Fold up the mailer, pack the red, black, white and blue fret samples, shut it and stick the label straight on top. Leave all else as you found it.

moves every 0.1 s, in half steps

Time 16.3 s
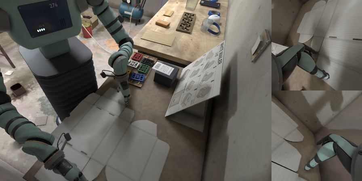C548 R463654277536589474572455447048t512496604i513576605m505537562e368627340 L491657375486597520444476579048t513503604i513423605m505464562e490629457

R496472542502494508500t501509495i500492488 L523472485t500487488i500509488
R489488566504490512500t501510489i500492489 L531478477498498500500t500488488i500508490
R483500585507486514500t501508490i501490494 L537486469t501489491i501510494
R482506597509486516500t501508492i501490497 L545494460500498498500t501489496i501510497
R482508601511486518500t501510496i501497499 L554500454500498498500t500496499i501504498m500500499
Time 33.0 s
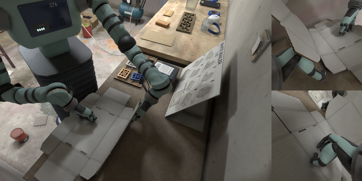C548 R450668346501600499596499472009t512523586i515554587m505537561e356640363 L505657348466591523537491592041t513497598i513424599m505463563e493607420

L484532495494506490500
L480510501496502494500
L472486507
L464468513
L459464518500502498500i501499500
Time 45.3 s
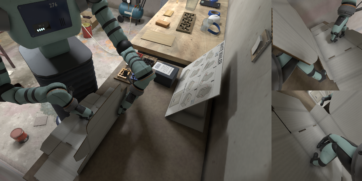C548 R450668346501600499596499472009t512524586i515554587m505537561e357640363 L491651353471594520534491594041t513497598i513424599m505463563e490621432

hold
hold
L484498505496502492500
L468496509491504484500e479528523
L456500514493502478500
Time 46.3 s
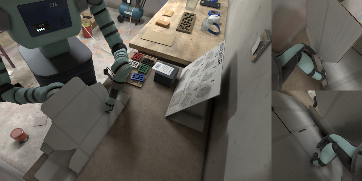C548 R450668346501600499596499472009t512523586i515554587m505537561e357640363 L477654358498599513529488595041t512497598i512424598m505463563e481631442

L488510504502500496500
hold
L494506500i503501501
hold
Li504501501
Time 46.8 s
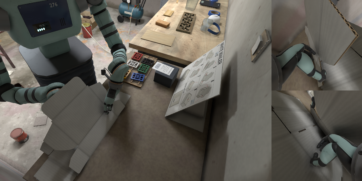C548 R450668346501600499596499472009t512523586i515554587m505537561e356640363 L476655358500599512527488595041t513497598i511424598m505463563e480632443

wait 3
Li505501502
hold
hold
Li506501501
hold
hold
Li506501502
Li507501502
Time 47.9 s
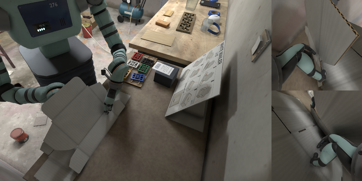C548 R450668346501600499596499472009t512523586i515554587m505537561e356640363 L476655358500599512527488595041t513497598i512424598m505463563e480632443

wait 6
Li507502501
hold
hold
hold
Li506501500
hold
hold
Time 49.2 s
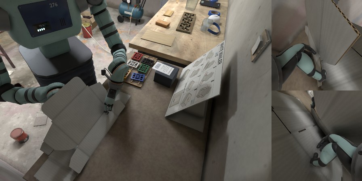C548 R450668346501600499596499472009t512523586i515553587m505537561e356640363 L477655358500599512527488596041t513497598i513424597m505463563e480632443

hold
hold
Li506502502
hold
hold
Li505502502
hold
hold
hold
hold
hold
hold
hold
hold
Li504502501
hold
hold
hold
hold
Li505501501
hold
hold
hold
hold
hold
hold
hold
Li504501501
hold
hold
hold
hold
hold
hold
hold
Li505501501
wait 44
Li505501502
hold
hold
hold
hold
Li505501501
hold
hold
hold
hold
hold
hold
Li505501500
hold
hold
hold
hold
hold
Li505501502
hold
hold
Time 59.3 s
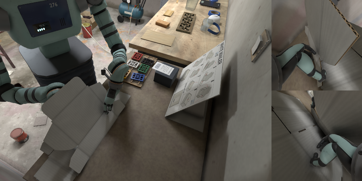C548 R450668346501600499596499472009t512523586i515553587m505537561e356640363 L476655358500599512527488596041t513497598i513424598m505463563e480632443

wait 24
Li506501501
hold
hold
hold
hold
hold
hold
hold
hold
Li505502502
hold
hold
hold
Li505501501
hold
hold
hold
hold
hold
hold
Li504501500
hold
hold
hold
hold
hold
Li504501502
hold
hold
hold
hold
hold
hold
hold
Li505501501
hold
hold
L498506500502504502500
L508496496502506506500
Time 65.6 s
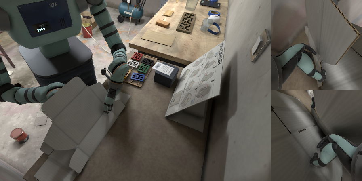C548 R450668346501600499596499472009t512523586i515553587m505537561e356640363 L477655358499599512528489595041t513497598i513424599m505463563e480632443

L520486491504506512500
L530482487505508518500
L537482485503508520500i501501500
L539486484503504522500i499501500
L538492487505502522500i498500500
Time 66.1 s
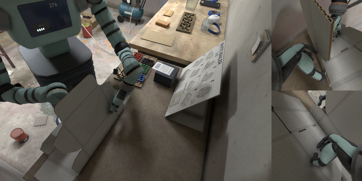C548 R450668346501600499596499472009t512523586i515554587m505537561e357640363 L485651355482597515535492593040t513497598i516425599m505463563e487626437

L532496489507500516500i497499499e511480476
L526500491506498512500i497499499
L522502493506496510500
L520502493504496508500
L512500496i499500500
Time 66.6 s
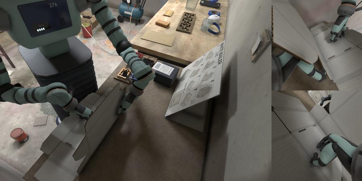C548 R450668346501600499596499472009t512523586i515554587m505537561e357640363 L490651353471594520534490594041t513497598i513424598m505463563e489621432

hold
hold
hold
L484498503496502492500
L468498509491504484500
L458502514493502478500
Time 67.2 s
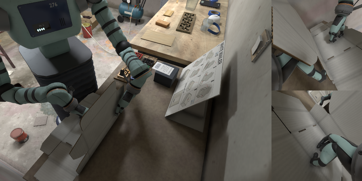C548 R450668346501600499596499472009t512523586i515554587m505537561e356640363 L488650354476595518534491593041t513498598i513424598m505463563e488624435

L452506514495500474500
L454512514495496476500
L460518514497496480500
L468520511499496486500i501500500
L478518507500498492500e476518511
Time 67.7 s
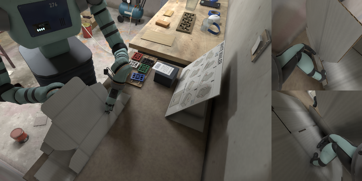C548 R450668346501600499596499472009t512523586i515554587m505537561e357640363 L477654358498599513529488595040t512497598i511425598m505463563e482631442

L488512504502500496500
Li503499501
L494506500
hold
Li504499502
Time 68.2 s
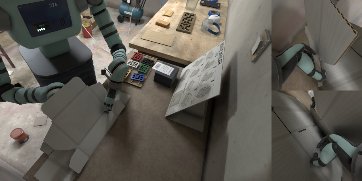C548 R450668346501600499596499472009t512523586i515554587m505537561e356640363 L476655358500599512528488595041t513497598i511425597m505463563e480632443

hold
hold
Li505499501
hold
hold
Li506499502
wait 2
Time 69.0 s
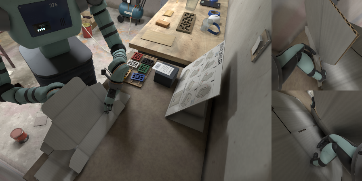C548 R450668346501600499596499472009t512523586i515554587m505537561e356640363 L476655358500599512528488595040t513497598i512425598m505463563e480632443

Li506499501
hold
Li506499501
hold
Li506499501
hold
Li507499501
hold
hold
hold
Li506499501
hold
hold
hold
hold
hold
Li506498501
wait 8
Li505499502
hold
hold
hold
hold
hold
Li505498501
hold
hold
Li505498500
hold
hold
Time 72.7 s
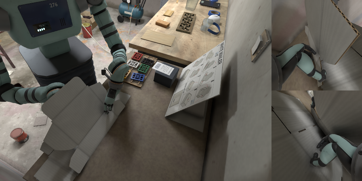C548 R450668346501600499596499472009t512523586i515553587m505537561e356640363 L477655359500599512527488595041t513497598i513424598m505463563e480632443

hold
hold
hold
hold
hold
hold
Li505498502
hold
hold
hold
hold
Li505498501
hold
hold
hold
hold
hold
Li505498500
hold
hold
Li505498501
hold
hold
hold
hold
hold
Li505498502
hold
hold
hold
Li505498501
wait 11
Li505498500
hold
hold
hold
hold
hold
Li505498502
hold
hold
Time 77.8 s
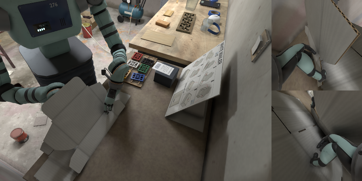C548 R450668346501600499596499472009t512523586i515553587m505537561e356640363 L477655359500599512527488595041t513497598i513424598m505463563e480632443

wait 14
Li504498501
hold
hold
hold
hold
hold
Li505498501
hold
hold
hold
hold
hold
Li506498500
hold
hold
hold
hold
Li505498502
hold
hold
hold
hold
hold
hold
Li506498501
hold
hold
hold
hold
hold
L496504498502504502500
L506494494502506506500
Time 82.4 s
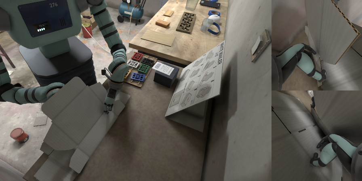C548 R450668346501600499596499472009t512523586i515553587m505537561e356640363 L477655358500599512527488595041t513497598i513424598m505463563e480632443

L518484489502508512500
L529482485505508518500i504499501
L539484482505506520500
L539486484503504522500i499501500
L536492487503502522500i496501499
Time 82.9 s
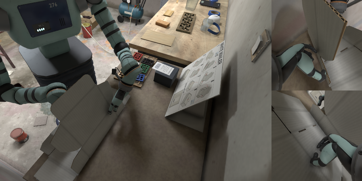C548 R450668346501600499596499472009t512523586i515554587m505537561e357640363 L483651355486598515534490594042t513497598i519422600m505463563e486626437

L532496491505500516500i495502499
L528500493506498512500
L524502493506496510500i497501500
L520502491504496508500
L512500496502498504500i499500500
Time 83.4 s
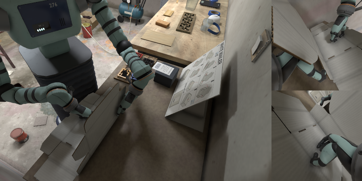C548 R450668346501600499596499472009t512523586i515554587m505537561e357640363 L490651353472594520534491594041t513497598i513425599m505463563e490621432

L504500498
hold
hold
L498498500498500496500
L494498500496500490500
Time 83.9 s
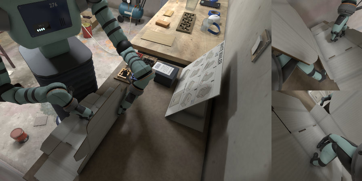C548 R450668346501600499596499472009t512523586i515554587m505537561e357640363 L490651353474595519533491594041t512497598i512424599m505463563e490621433

L492498502493500486500
L492498502493502484500
L492498502493502484500
L490498502491500484500
L490500502491500484500
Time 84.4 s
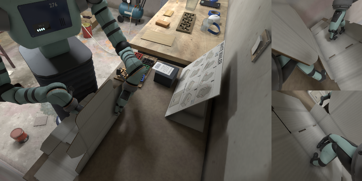C548 R450668346501600499596499472009t512523586i515554587m505537561e357640363 L488650354489599511533493594041t513497598i512424599m505463563e488625437

L492500502493502486500e484514511
L494500502496502490500
L496500500496500492500
L498500500498500494500
hold
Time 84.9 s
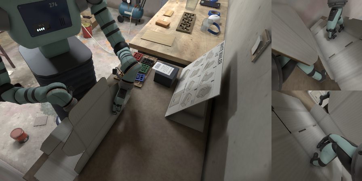C548 R450668346501600499596499472009t512523586i515554587m505537561e357640363 L487650354497600508533494594041t513497598i512424599m505463563e485627439

L500500498500500498500
hold
hold
L502500498500502504500
L504500496502502508500
